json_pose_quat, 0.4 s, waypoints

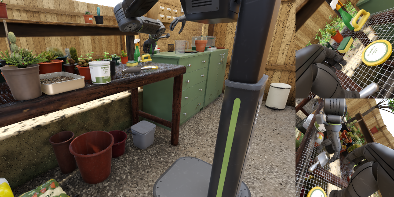R 429 -370 1072, 32 15 -94, 33 91 26, 54, tips 13 12 105, 18 78 106, 3 79 105, -10 79 103, -23 78 90. L 514 -187 929, 19 -11 -97, -89 41 -22, 54, tips 13 -12 105, 18 -79 105, 3 -78 105, -10 -79 102, -24 -80 90. Camera -212 691 1018, 61 -71 -34, -76 -65 -1
{"right": {"position": [0.429, -0.370, 1.072], "rotation": [0.146, 0.188, 0.965, 0.106], "gripper": 0.054, "thumb": [0.013, 0.012, 0.105], "index": [0.018, 0.078, 0.106], "middle": [0.003, 0.079, 0.105], "ring": [-0.010, 0.079, 0.103], "little": [-0.023, 0.078, 0.090]}, "left": {"position": [0.514, -0.187, 0.929], "rotation": [0.051, -0.536, 0.837, -0.101], "gripper": 0.054, "thumb": [0.013, -0.012, 0.105], "index": [0.018, -0.079, 0.105], "middle": [0.003, -0.078, 0.105], "ring": [-0.010, -0.079, 0.102], "little": [-0.024, -0.080, 0.090]}}

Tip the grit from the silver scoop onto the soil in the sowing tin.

{"right": {"rotation": [0.146, 0.188, 0.965, 0.105], "thumb": [0.013, 0.013, 0.105], "middle": [0.003, 0.078, 0.106], "ring": [-0.011, 0.079, 0.102], "little": [-0.023, 0.079, 0.090]}, "left": {"position": [0.506, -0.179, 0.955], "rotation": [0.136, -0.532, 0.830, -0.096], "gripper": 0.053, "thumb": [0.013, -0.012, 0.104], "index": [0.018, -0.078, 0.105], "middle": [0.003, -0.079, 0.105], "ring": [-0.011, -0.080, 0.103], "little": [-0.024, -0.079, 0.090]}}
